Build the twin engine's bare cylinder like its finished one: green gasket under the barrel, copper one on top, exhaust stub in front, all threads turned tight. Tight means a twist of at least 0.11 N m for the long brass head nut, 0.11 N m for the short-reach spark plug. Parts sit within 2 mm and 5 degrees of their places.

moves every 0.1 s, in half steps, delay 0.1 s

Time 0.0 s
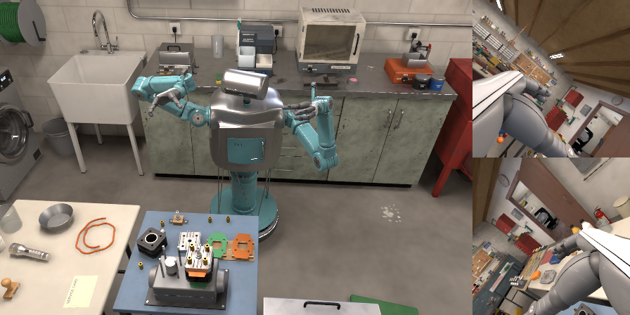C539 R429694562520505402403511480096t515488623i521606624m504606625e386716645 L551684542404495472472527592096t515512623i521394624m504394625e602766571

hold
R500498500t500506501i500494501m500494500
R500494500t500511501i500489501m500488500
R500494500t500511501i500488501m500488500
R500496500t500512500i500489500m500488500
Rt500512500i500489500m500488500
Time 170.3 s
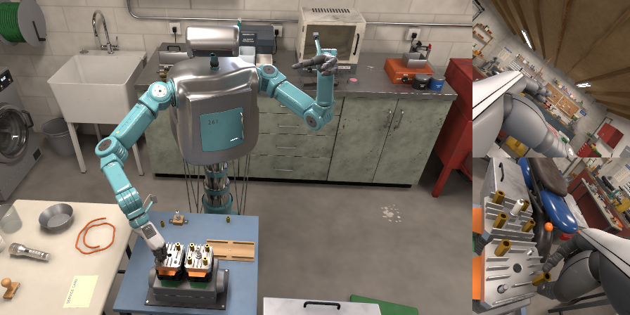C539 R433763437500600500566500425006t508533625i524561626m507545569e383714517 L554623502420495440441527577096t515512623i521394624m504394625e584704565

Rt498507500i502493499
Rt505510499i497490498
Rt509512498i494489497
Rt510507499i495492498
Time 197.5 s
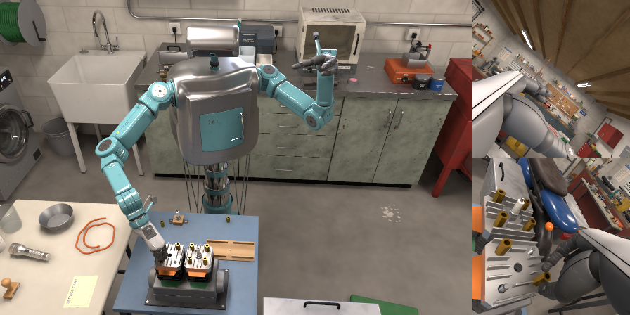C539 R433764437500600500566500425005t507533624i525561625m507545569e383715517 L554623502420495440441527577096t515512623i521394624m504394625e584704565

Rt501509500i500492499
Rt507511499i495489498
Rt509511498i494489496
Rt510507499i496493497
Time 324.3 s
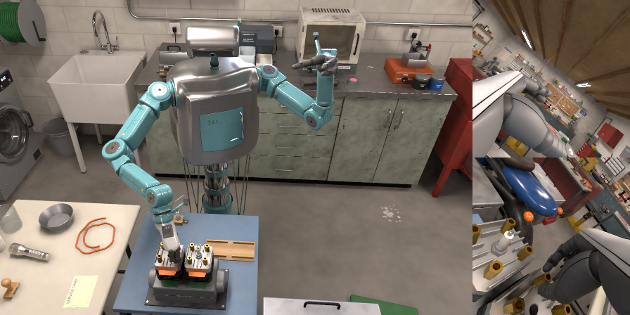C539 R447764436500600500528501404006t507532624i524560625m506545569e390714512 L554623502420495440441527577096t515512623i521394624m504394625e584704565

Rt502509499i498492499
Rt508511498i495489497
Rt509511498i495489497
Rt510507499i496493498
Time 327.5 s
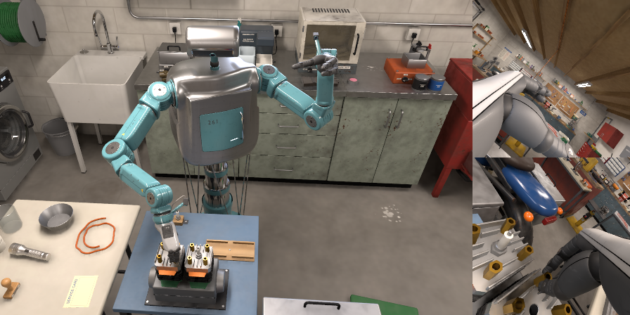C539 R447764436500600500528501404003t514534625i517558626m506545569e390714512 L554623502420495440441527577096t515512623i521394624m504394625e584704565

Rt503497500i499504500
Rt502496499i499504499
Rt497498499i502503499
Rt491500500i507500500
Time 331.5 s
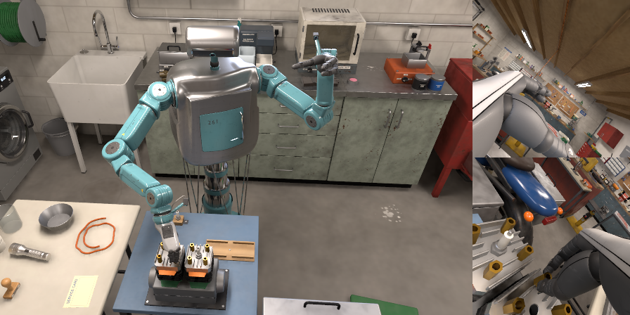C539 R447764436500600500528500404003t515534625i517558625m506545569e390714512 L554623502420495440441527577096t515512623i521394624m504394625e584704565

Rt501496500
Rt496498500i503502500
Rt491501500i508499500
Rt488505500i510496500
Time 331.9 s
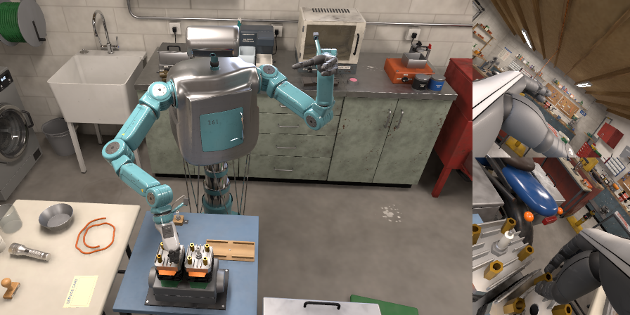C539 R447764436500600500528501404009t514530624i518562625m506545569e390714512 L554623502420495440441527577096t515512623i521394624m504394625e584704565

Rt491507500i508494500
Rt498508500i502493499
Rt505510499i497491498
Rt509511498i495489497
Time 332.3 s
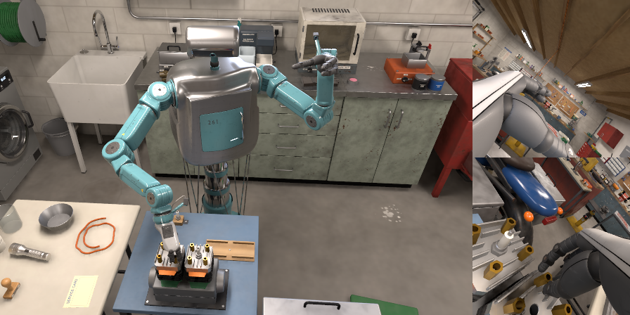C539 R447764436500600500528501404000t504537624i526555625m506545569e390714512 L554623502420495440441527577096t515512623i521394624m504394625e584704565

Rt511507499i496493498
hold
Rt510507498i497493497
Rt509509497i496492496
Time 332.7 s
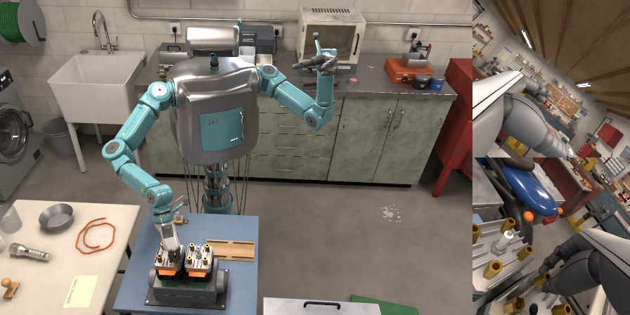C539 R447764436500600500528500404000t508537625i524555625m506545569e390714512 L554623502420495440441527577096t515512623i521394624m504394625e584704565

Rt510510497
Rt509511496i496491496
Rt509512496
Rt509512496i498490496
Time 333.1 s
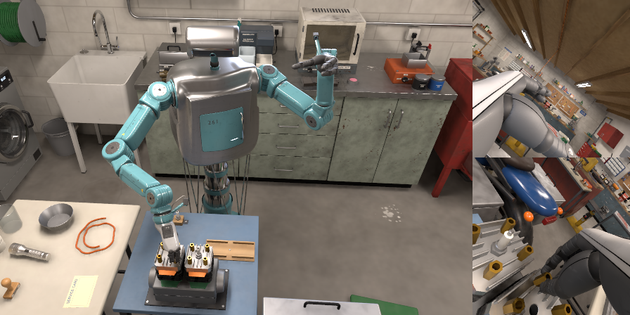C539 R447764436500600500528500404002t511535625i519557625m506545569e390714512 L554623502420495440441527577096t515512623i521394624m504394625e584704565

hold
Rt504500500i499501500
Rt502497499i499504500
Rt501496499i499504499
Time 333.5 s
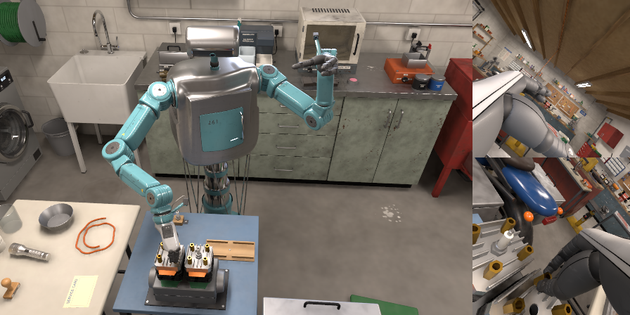C539 R447764436500600500528501404004t515533625i516559626m506545569e390714512 L554623502420495440441527577096t515512623i521394624m504394625e584704565

R500502500t498497499i501503499
Rt493500500i506501500
Rt489504500i510497500
Rt489506500i510495500
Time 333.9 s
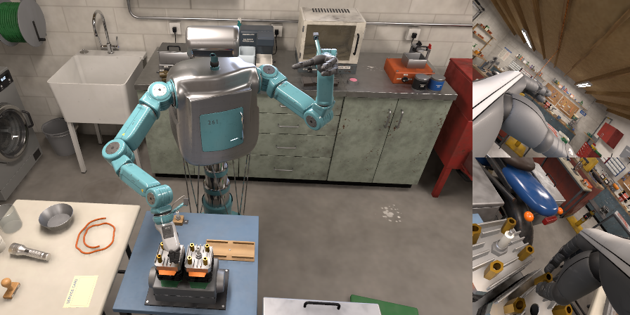C539 R447764436500600500528501404008t511531624i520562625m506545569e390714512 L554623502420495440441527577096t515512623i521394624m504394625e584704565

Rt495507500i505494500
Rt503509500i499492499
Rt509511498i495489497
Rt510511498i495489497
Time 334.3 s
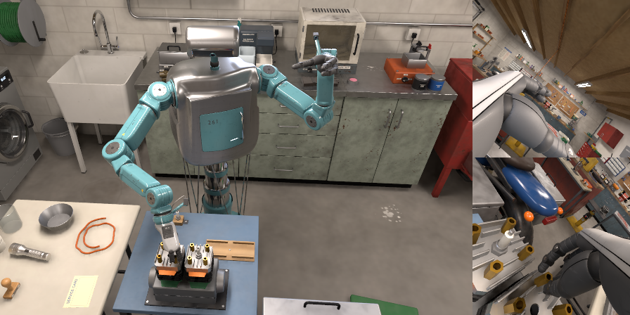C539 R447764436500600500528501404000t505538624i526554625m506545569e390714512 L554623502420495440441527577096t515512623i521394624m504394625e584704565

Rt510507499i496493498
hold
Rt510508498i496493497
Rt510509497i496492496
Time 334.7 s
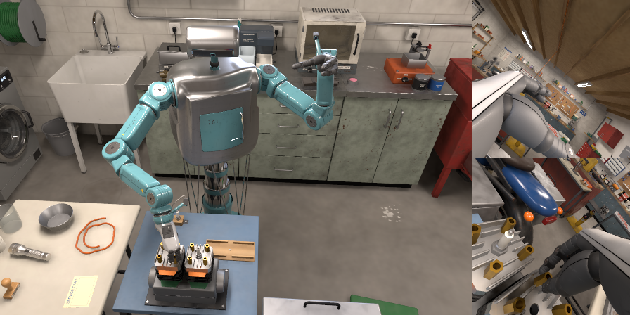C539 R447764436500600500528500404000t507537625i523555626m506545569e390714512 L554623502420495440441527577096t515512623i521394624m504394625e584704565

Rt510510496
Rt510511496i498490496
Rt509512496i498490496
Ri499489496
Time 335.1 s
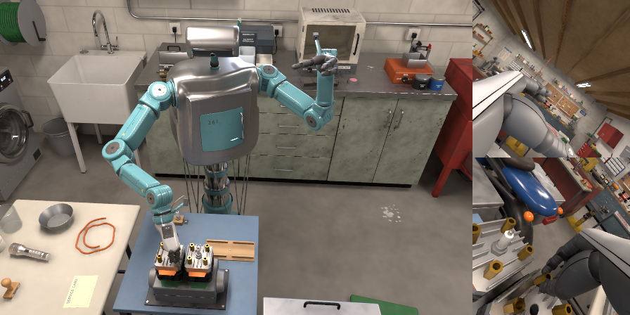C539 R447764436500600500528500404002t512534625i518557626m506545569e390714512 L554623502420495440441527577096t515512623i521394624m504394625e584704565

hold
Rt502499500i499502500
Rt502496499i499505499
Rt500496499i500504499
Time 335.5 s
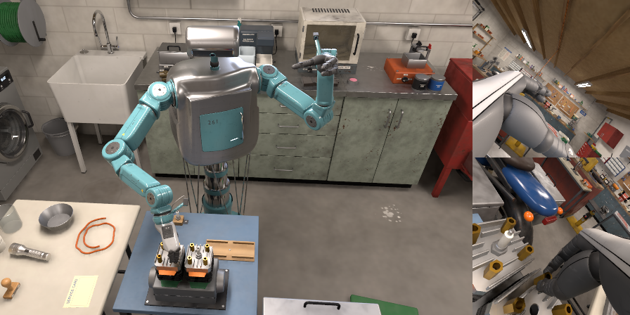C539 R447764436500600500528500404005t515533625i516559626m506545569e390714512 L554623502420495440441527577096t515512623i521394624m504394625e584704565

Rt495498500i504502500
Rt490502500i509499500
Rt489505500i511496500
Rt492507500i507494500
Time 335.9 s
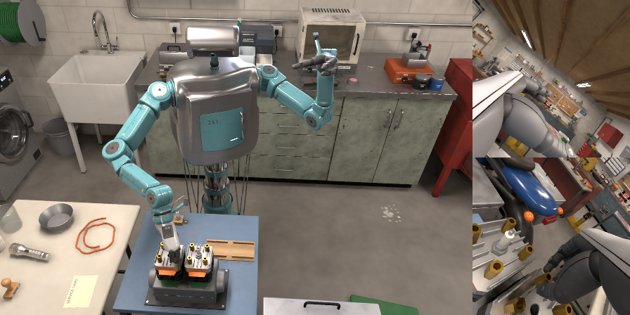C539 R447764436500600500528501404007t509531624i522561625m506545569e390714512 L554623502420495440441527577096t515512623i521394624m504394625e584704565

Rt500508499i501493499
Rt506510499i496490498
Rt510511498i495489497
Rt510507499i496493498
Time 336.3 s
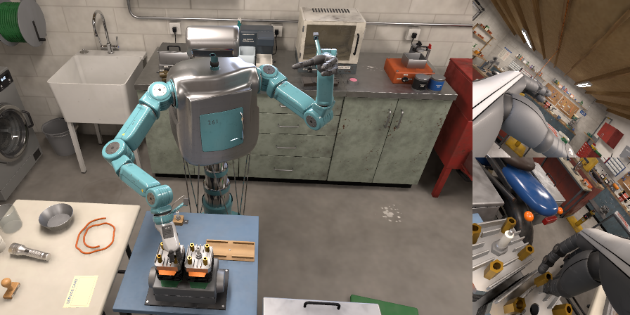C539 R447764436500600500528501404000t506538624i525554625m506545569e390714512 L554623502420495440441527577096t515512623i521394624m504394625e584704565

hold
Rt510508498i497493497
Rt510509497i497492496
Ri496492496
